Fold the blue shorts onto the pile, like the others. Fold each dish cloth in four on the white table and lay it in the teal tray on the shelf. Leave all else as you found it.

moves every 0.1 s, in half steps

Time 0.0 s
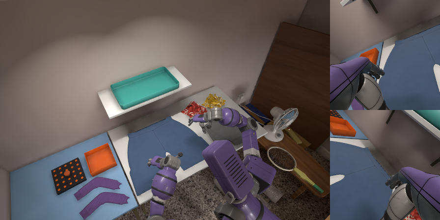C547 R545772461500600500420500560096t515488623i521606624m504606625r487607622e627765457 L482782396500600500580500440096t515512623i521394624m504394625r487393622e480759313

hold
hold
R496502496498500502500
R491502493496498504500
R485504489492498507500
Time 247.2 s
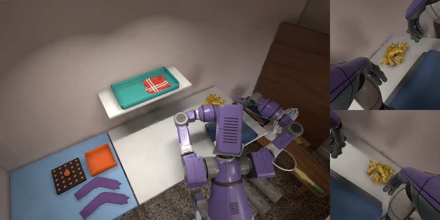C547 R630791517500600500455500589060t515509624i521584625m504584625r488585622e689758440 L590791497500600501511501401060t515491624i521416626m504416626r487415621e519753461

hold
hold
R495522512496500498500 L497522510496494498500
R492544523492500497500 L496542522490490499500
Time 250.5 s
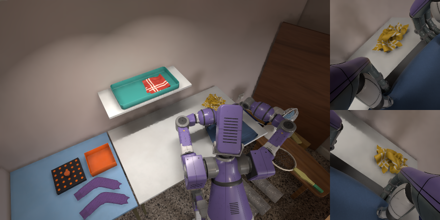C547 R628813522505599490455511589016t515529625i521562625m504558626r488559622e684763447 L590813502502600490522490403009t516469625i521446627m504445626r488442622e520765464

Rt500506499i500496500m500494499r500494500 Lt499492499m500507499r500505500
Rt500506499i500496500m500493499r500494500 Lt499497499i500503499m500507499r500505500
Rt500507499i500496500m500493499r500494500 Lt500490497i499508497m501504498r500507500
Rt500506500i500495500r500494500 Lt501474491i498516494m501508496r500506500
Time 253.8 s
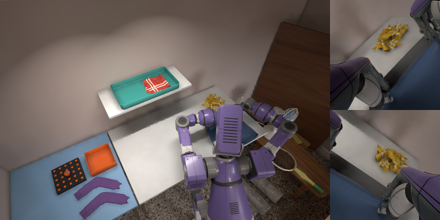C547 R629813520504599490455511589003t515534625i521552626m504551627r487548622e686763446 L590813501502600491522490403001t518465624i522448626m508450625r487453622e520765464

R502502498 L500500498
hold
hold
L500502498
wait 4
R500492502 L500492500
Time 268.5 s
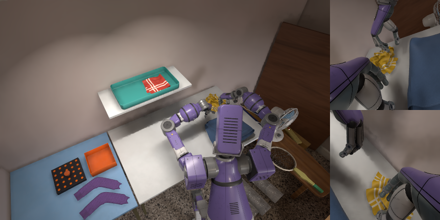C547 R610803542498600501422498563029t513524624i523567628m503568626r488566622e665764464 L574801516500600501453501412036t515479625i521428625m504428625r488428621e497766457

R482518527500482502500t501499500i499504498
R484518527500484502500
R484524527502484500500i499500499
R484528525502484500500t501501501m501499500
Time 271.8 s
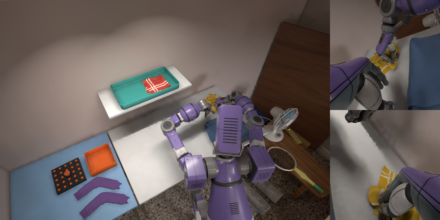C547 R605825551495600502409494542000t514536625i521550626m504549625r487548622e647778472 L573800516500600501453501412036t515479625i521428625m504428625r488428621e497766457

Rt504532486i498482492m501494496
Rt507543478i497476488m501491494
hold
Rt507541478
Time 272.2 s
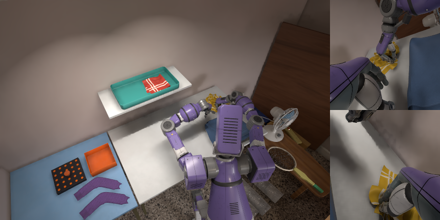C547 R605825551495600502409494542000t513538625i521550626m503549625r487547622e647778472 L573800516500600501453501412036t515479625i521428625m504428625r488428621e497766457

Rt507541478i497475487
Rm503490495
hold
Rt507541478i496475487
R502506500
R504488500m503489494
R504468498
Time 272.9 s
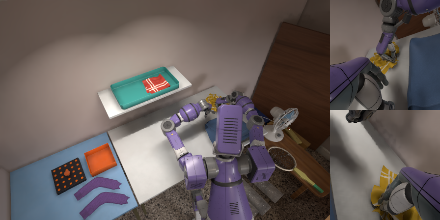C547 R606824551495600502409495542000t513541624i522547625m503550625r487547622e647777472 L574801516500600501453501412036t515479625i521428625m504428625r488428621e497766457

R502452496500502500500i496478488e514468499
R504446496500506500500m499487493
R507446491498510498500
R511448487498512498500
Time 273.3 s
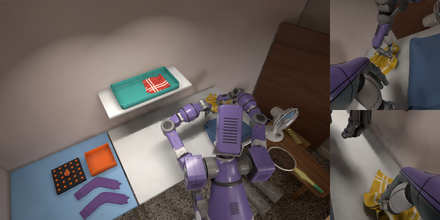C547 R607814550496600502411495545000t512544624i522547625m501550625r487547622e651771471 L573801516500600501453501412036t515479625i521428625m504428625r488428621e497766457

R515450481498514498500
R517456479500516500500t508536479
R520468474500516498500t509531481
R520474472498516500500t508525484
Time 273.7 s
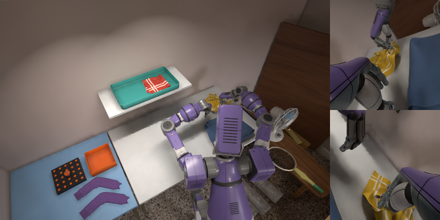C547 R610805546497600502416497555000t512556619i521542622m501552626r487547622e660767466 L573801516500600501453501412036t515479625i521428625m504428625r488428621e497766457

R522478466498516500500
R523482460498516498500
R527486456498518498500e552482464
R527490456498516498500
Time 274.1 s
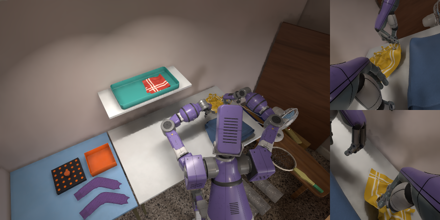C547 R615801538498600501424498565000t512556619i521542622m501552626r487547622e671764460 L574801516500600501453501412036t515479625i521428625m504428625r488428621e497766457

R520496468498510500500i497484491
Rt508523486
hold
hold
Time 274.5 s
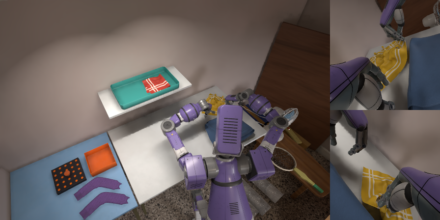C547 R618800534498600501427498568000t512556619i521542623m501552626r487547622e675763456 L574800516500600501453501412036t515479625i521428625m504428625r488428621e497766458

hold
hold
L501510520500506500500
L501518542502510500500
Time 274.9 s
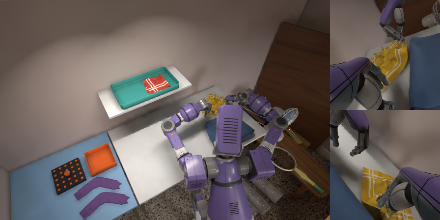C547 R618800534498600500427499568000t512557619i521542623m501552626r487547622e675763456 L574801517500600501451501413036t515479625i521428625m504428625r488428621e498767458

L502524554502514498500e523512510
L502524554502514498500
L502524550502514498500
L502526550502514500500
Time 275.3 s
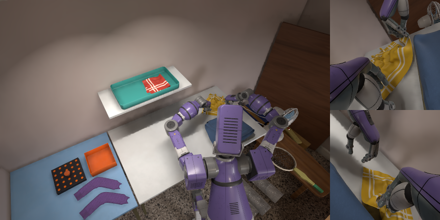C547 R618800534499600500427499568000t512557619i521542623m501552626r487547622e675763456 L574807529501600501442502419036t515479625i521428625m504428625r488428621e503770460

L504524552504512500500
L506524554504512498500
L506524558502512498500
L506526562502512498500
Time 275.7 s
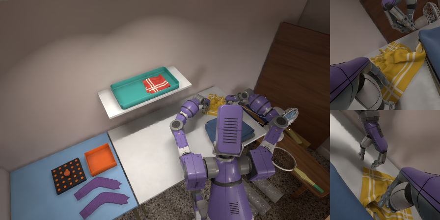C547 R618800534499600500427499568000t512557619i521542623m501552626r487547622e675763456 L575812541503600502434503425036t515479625i521428625m504428625r488428621e512774463

L506528554502512500500
L505532542504512500500
Rt503486506i500508503m503499499r500504500 L504540524504508500500
L501544510502504500500
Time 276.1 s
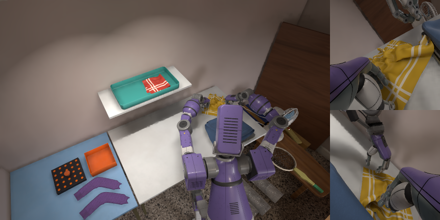C547 R618800534499600500427499568000t512555620i521546624m502552627r487548622e675763456 L576819548503600503429505430036t515479625i521428625m504428625r488428621e525777465

Rt503487505 L498532502
Rt502493503i500501501m502496498 L500512500
Rt502495501i501501500
Rt501497500i501500500m501495497
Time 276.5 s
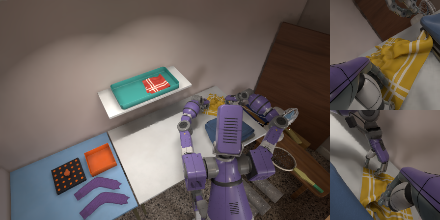C547 R618800534498600500427499568000t513554620i522545624m503553627r487551622e675763456 L576822548503600503429505430036t515479625i521428625m504428625r488428621e525779464

Rt500493501i502503501m501496498
Rt499492502
Rt499493502i502504502
Rt498494501 L500502500
Ri503505502 L500508500
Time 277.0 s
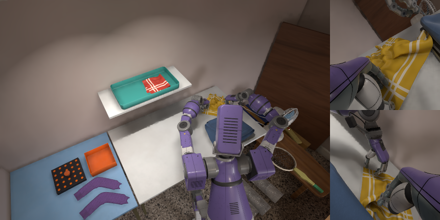C547 R618800534498600500427499568000t514553619i523545624m503552627r487551622e675763456 L576822548503600503429505430036t515479625i521428625m504428625r488428621e525779464

Rt497494501 L500514500498500502500
Ri503505502 L500516500
Rt496494501 L500514500
Ri503505502
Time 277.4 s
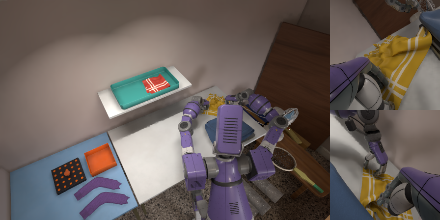C547 R618800534498600500427499568000t514552618i524545624m503552626r487551622e675763456 L576825548502600503429504430036t515479625i521428625m504428625r488428621e527780464

L498506500
Rt495495501
Rt495495501i502504501
Ri502504501 Lt500495500i500504500m500505500r500504500
Ri502503501 Li500505500
L498506498t500495500i500505500m500505500r500504500
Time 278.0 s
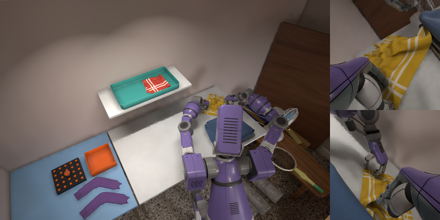C547 R618800534498600500427499568000t514551618i525546624m503551626r487551622e675763456 L576825548502600503429503430031t515477625i521431625m504431625r488430621e527780464

Lt500495500i500505500m500505500r500504500
L498506498t500495500i500505500m500505500r500504500
Lt500495500i500505500m500505500r500504500
L498506500t500494500i500505500m500505500r500504500
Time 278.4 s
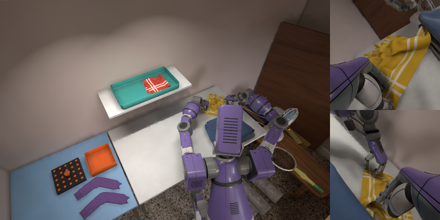C547 R618800534498600500427499568000t514551618i527549625m504551626r487551622e675763456 L575825548502600503429503430021t515473625i521437625m504437625r488435621e525780464

L498506498t500494500i500505500m500505500r500504500
Lt500494500i500505500m500505500r500504500
L496506498t501493500i500505500m500505500r500504500
Lt501493500i500505500m500505500r500504500
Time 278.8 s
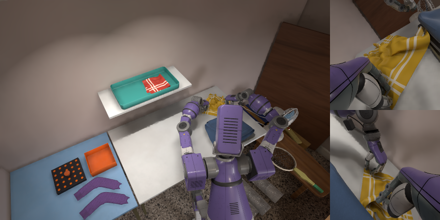C547 R618800534498600500427499568000t514550618i527549625m504551626r487551622e675763456 L575825548502600503429503430012t514468625i521442626m504442626r488439621e524780464

Lt501492499i500506500m500506500r500505500
L498508500t500492499i500506500m500506500r500505500
L498506498t500493499i500506499m500506499r500505500
Ri499500500 Lt500493499i500506498m500506499r500505500
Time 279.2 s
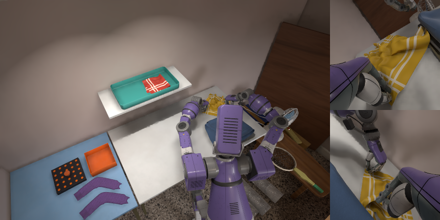C547 R618800534498600500427499568000t514550618i527549625m504550626r487551622e675763456 L575825547502600503429504430000t515462625i521448626m504448626r488445621e523781464

L498506498t500493499m500501499r500505500
L498506498r500505500
Lt500493499r500505500
L498506500t501488496i499505498m500504499r500503500
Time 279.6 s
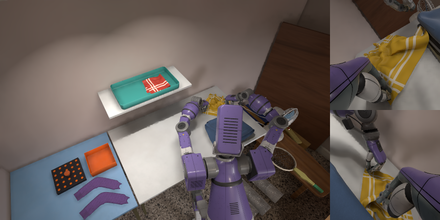C547 R618800534498600500427499568000t514550618i526549625m504550626r487551622e675763456 L575825547502600503429504430000t515459625i522450625m504449625r487451622e523781464

Lt503474488i498514494m500509496
Lt505463478i497522489m501512494
Lt506464478i497523488m501511494
hold
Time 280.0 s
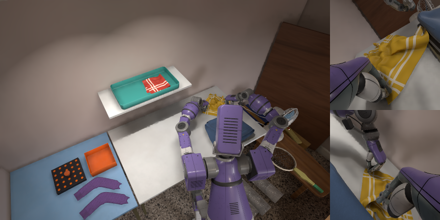C547 R618800534498600500427499568000t514550618i526549625m504550626r487551622e675763456 L574825547502600503429504430000t513451623i522449626m503452625r487453622e523781464

Lt507468480
hold
hold
Lt505468480
L500502500t505470481i496522489m499510494r500499500
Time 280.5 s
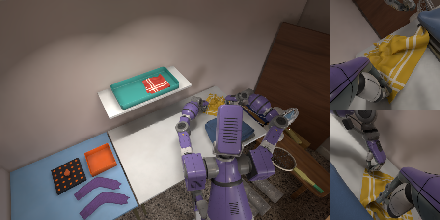C547 R618800534498600500427499568000t514550618i526549625m504550626r487551622e675763456 L574825547502600503429504430000t515452623i522449626m506452625r487453622e522781464

L500492500498500502500t503485491i498509495m498500498r499492501
L500482500496500502500t501512501i499490500m499482503r499480502
L502480500t502527503i500480501m500477502r499480501
L502486500i499482500m500483501r501487499
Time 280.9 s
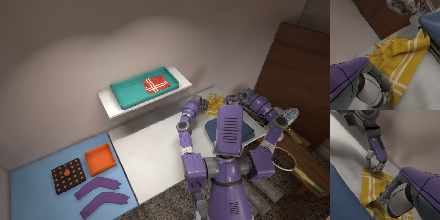C547 R618800534498600500427499568000t514550618i526549625m504550626r487551622e675763456 L574822547501600501429502430015t515466624i522437626m503435626r486434623e524779464

Lt500519502i499487500m501489499r501492498
L500498502m501495499r501494499
L502500502
Lr500498500
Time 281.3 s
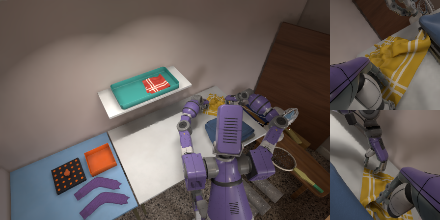C547 R618800534498600500427499568000t514550618i526549625m504550626r487551622e675763456 L575822547501600501429502430035t515478625i521428626m504428625r488428622e525778464

L500500502
L500500502
L502500502
hold
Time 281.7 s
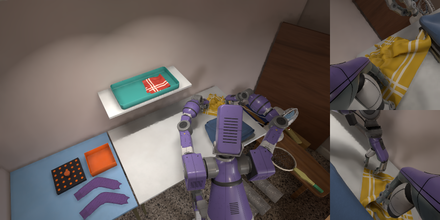C547 R618800534498600500427499568000t514550618i526549625m504550626r487551622e675763456 L575822547501600501429502430036t515479625i521428626m504428625r487428621e525778464

Ri501500500
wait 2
L505506510498500502500
L509514513
Ri499501500 L509518509e536490501
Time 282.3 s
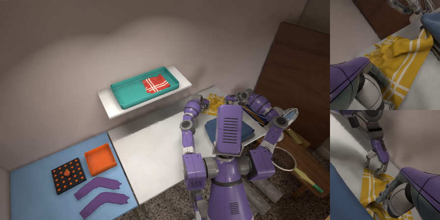C547 R618800534498600500427499568000t514550618i527549625m504550626r487551622e675763456 L576823549501600500429501430036t515479625i521428626m504428625r487428621e531777465

L502522504500500502500
hold
L500506500
hold
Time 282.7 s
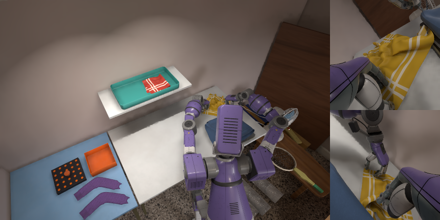C547 R618800534498600500427499568000t514549618i525548625m504550626r487551622e675763456 L576825549500600500429500430035t515478625i521428625m504428625r487428621e533777465

Lt501500499
Ri501502500 Lt500495499i500503500m500503500r500503500
Rt495497500 Lt500494500i500505500m500505500r500505500
Rt495497501 L498506498t500496500
Ri502502501 Lt500496500i500505500m500505500r500505500
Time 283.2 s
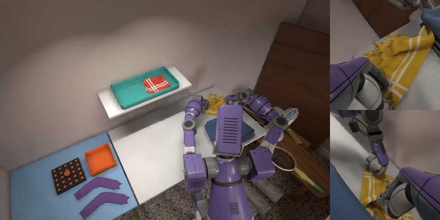C547 R618800534498600500427499568000t514549618i525548625m504550625r487551622e675763456 L576825549500600501429501430027t515474624i521432626m504432625r487432621e533777465

Rt495497501 Lt500496500i500506500m500505500r500505500
Lm500505500r500505500
Lt500496500i500506500m500505500r500505500
Lt500496500i500506500m500505500r500505500
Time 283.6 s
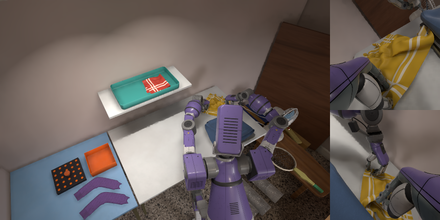C547 R618800534498600500427499568000t514549618i527549625m504550625r487551622e675763456 L576825549500600501429501430018t515470624i521437626m504438625r487438622e532777465

Ri500501500 Lt500496500i500506500m500505500r500505500
Lt500496500i500506500m500505500r500505500
Lt500496500i500507500m500505500r500505500
Lt500495500i500507500m500505500r500505500
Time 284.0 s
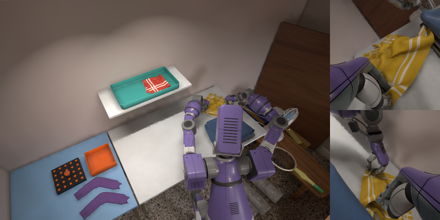C547 R618800534498600500427499568000t514549618i526548625m504550625r487551622e675763456 L576825549500600501429501430007t515466624i521443626m504444625r487444622e532777465

Lt500495500i500507499m500505500r500505500
Lt500495500i500508498m500505500r500505500
Lt500494500m500506500r500505500
Lt500496499m500506499r500505500
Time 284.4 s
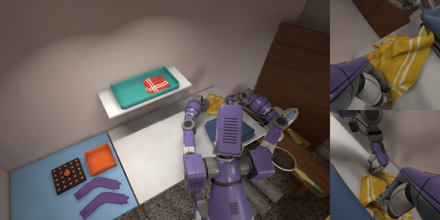C547 R618800534498600500427499568000t514549618i526548625m504550625r487551622e675763456 L576825549500600501429501430000t515463625i521448626m504448626r487450622e532777465

Lt501489496i499507497m500504498
Lt502473489i498516493m501508495
Lt505460480i497523488m501512493
Lt505458477i496525487m501513493
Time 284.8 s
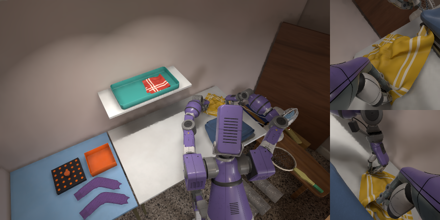C547 R618800534498600500427499568000t514549618i526548625m504550625r487551622e675763456 L576825549500600501429500430000t516463625i524450626m503449626r487453622e532777465

hold
hold
hold
L498508498
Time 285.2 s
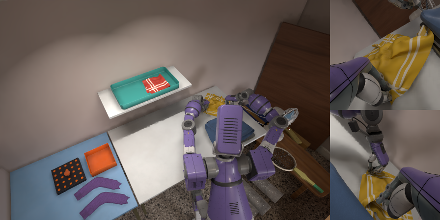C547 R618800534498600500427499568000t514549618i526548625m504550625r487551622e675763456 L576825549500600501429500430000t516462625i522448626m509449626r487453622e532777465

hold
L498508498
Rt495497501 L498508496
Ri501503501 L496508496
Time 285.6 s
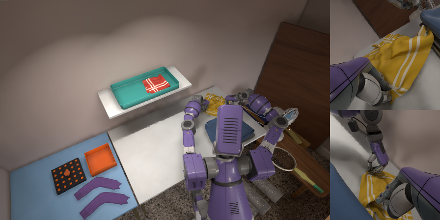C547 R618800534498600500427499568000t514549618i526548625m504550625r487551622e675763456 L576825549500600501429500430000t516461625i522448626m509449626r487453622e531777465

hold
L496508498
hold
L496508496
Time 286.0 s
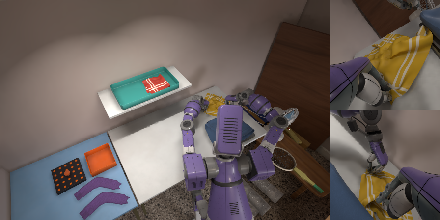C547 R618800534498600500427499568000t514549618i526549625m504550625r487551622e675763456 L576825549500600501429501430000t516461625i522448626m509449626r487453622e530777465

hold
L496508496
hold
hold
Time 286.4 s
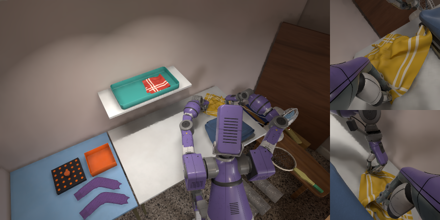C547 R618800534498600500427499568000t514549618i526549625m504550625r487551622e675763456 L575825548500600501429501430000t516461625i522448626m509449626r487453622e529777465

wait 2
R498500500t495495501i501503501m500501500r500502500 L494490500
Rt495486503i501509502m500509501r500509500 L490476503
R496498500500502500500t495476503i501519504m499517501r500516500 L486472505502496498500
R496498500t495474502i499520502m500519500r500518500 L482478505504492496500
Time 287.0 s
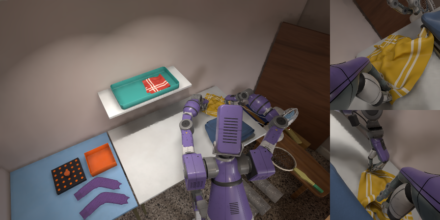C547 R617800534498600500427499568000t512543619i527553627m504554626r487556622e675763456 L574822549500600501429500430000t516461625i522448626m509448626r487453622e528776465

R494500500502504500500t499484501i499516501m501513499 L474486506506488496500
R492500503t501493501i498508499m501507499 L468490506506488496500
R492500503500504500500t503498502i499507499 L462492505506488494500
R488500503500504500500i499506498 L458492505508488493500
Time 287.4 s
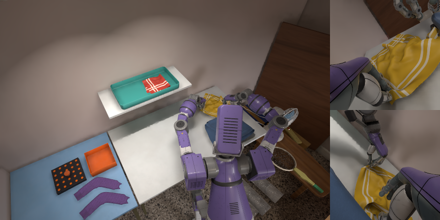C547 R616800534498600501429498570034t510522622i525570628m504571625r487571622e675762457 L568819550503600505436506424000t516461625i522448626m509448626r487453622e518776464

R488502503500506500500t502500501i498503498 L456494505508486493500
R488500505t502500501i498499498 L456496505506486494500e453498489
R488500505500504500500i498498499 L456496505506488494500
R488500503500504500500 L458496505506488496500
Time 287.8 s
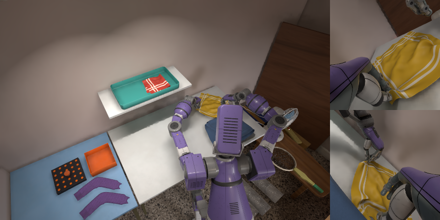C547 R614800535498600501431498572035t513522623i523572626m504571625r487571622e673762458 L560818551507599510443512419000t516461625i522448626m509448626r487453622e507776461

R488502503500504500500t501501501 L460498505506488496500
R490502505500504500500 L462498505506488498500
R490502505500504500500i499500499 L462498503506488498500
R488500503500504500500t501500500 L462498501506488498500
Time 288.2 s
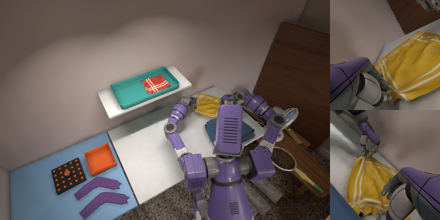C547 R611800536499600501433498574034t514523624i522571626m504571625r487571622e672761459 L551817553508598515451517414000t516461625i522448626m509448626r487453622e500777459

R488500503500504500500t501500500 L462498501506488498500
R488502505500504500500 L462500503506488498500
R488502505500504500500 L462500503506488496500
R488502505 L462500501506488496500
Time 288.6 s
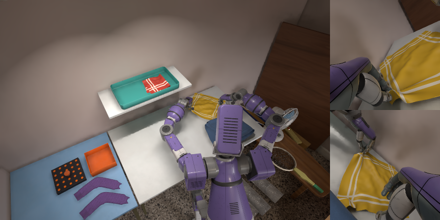C547 R609800537499600501435498576034t515522624i521571625m504571625r487571622e670761460 L544817553509598520459522412000t516461625i522448626m509448626r487453622e494778456

R488502505500504500500 L462498501506488498500e473498486
R490502505 L464498501506490498500e475494488
L478498500504494498500
R496500502 L492502499
